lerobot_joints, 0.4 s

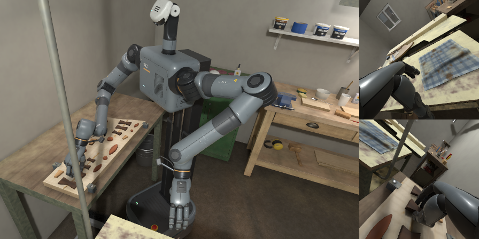R joints 25 35 -61 101 15 -51 40, 521 -20 886, 2 1 -100, 85 52 2, 17, tips 17 31 123, 25 65 124, 6 64 124, -13 42 56. L joints 62 120 -103 134 -147 53 -67, 322 456 984, 1 0 -100, -60 -80 0, 96, tips 17 13 122, 29 -106 123, 6 -107 125, -18 -107 121. Torso joints 795. Base. Camera 693 819 1725, -57 -61 -54, -77 63 11
{"right_j1.pos": 25.2, "right_j2.pos": 34.8, "right_j3.pos": -60.8, "right_j4.pos": 101.3, "right_j5.pos": 15.0, "right_j6.pos": -51.0, "right_j7.pos": 40.5, "right_grip.pos": 17, "right_thumb_x.pos": 16.9, "right_thumb_y.pos": 31.3, "right_thumb_z.pos": 123.1, "right_index_x.pos": 25.1, "right_index_y.pos": 64.7, "right_index_z.pos": 124.1, "right_middle_x.pos": 5.6, "right_middle_y.pos": 64.2, "right_middle_z.pos": 123.8, "right_ring_x.pos": -13.5, "right_ring_y.pos": 42.2, "right_ring_z.pos": 56.4, "left_j1.pos": 61.8, "left_j2.pos": 119.6, "left_j3.pos": -102.9, "left_j4.pos": 133.8, "left_j5.pos": -146.8, "left_j6.pos": 52.6, "left_j7.pos": -67.0, "left_grip.pos": 100, "left_thumb_x.pos": 16.9, "left_thumb_y.pos": 12.6, "left_thumb_z.pos": 122.0, "left_index_x.pos": 29.1, "left_index_y.pos": -106.0, "left_index_z.pos": 123.5, "left_middle_x.pos": 5.6, "left_middle_y.pos": -106.9, "left_middle_z.pos": 124.6, "left_ring_x.pos": -18.0, "left_ring_y.pos": -107.0, "left_ring_z.pos": 121.0, "t1.pos": 794.7, "forward.pos": 0.0, "left.pos": 0.0, "turn_left.pos": 0.0}

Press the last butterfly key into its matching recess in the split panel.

{"right_j1.pos": 25.3, "right_j2.pos": 36.1, "right_j3.pos": -60.2, "right_j4.pos": 104.2, "right_j5.pos": 16.0, "right_j6.pos": -53.1, "right_j7.pos": 40.4, "right_grip.pos": 23, "right_thumb_x.pos": 16.8, "right_thumb_y.pos": 27.3, "right_thumb_z.pos": 123.1, "right_index_x.pos": 25.0, "right_index_y.pos": 65.9, "right_index_z.pos": 124.0, "right_middle_x.pos": 5.6, "right_middle_y.pos": 66.6, "right_middle_z.pos": 123.9, "right_ring_x.pos": -13.5, "right_ring_y.pos": 41.2, "right_ring_z.pos": 60.9, "left_j1.pos": 61.8, "left_j2.pos": 119.7, "left_j3.pos": -102.9, "left_j4.pos": 133.8, "left_j5.pos": -146.8, "left_j6.pos": 52.6, "left_j7.pos": -67.0, "left_grip.pos": 100, "left_thumb_x.pos": 16.8, "left_thumb_y.pos": 12.6, "left_thumb_z.pos": 122.0, "left_index_x.pos": 29.1, "left_index_y.pos": -106.0, "left_index_z.pos": 123.5, "left_middle_x.pos": 5.6, "left_middle_y.pos": -106.9, "left_middle_z.pos": 124.6, "left_ring_x.pos": -18.0, "left_ring_y.pos": -107.0, "left_ring_z.pos": 121.0, "t1.pos": 794.7, "forward.pos": 0.0, "left.pos": 0.0, "turn_left.pos": 0.0}
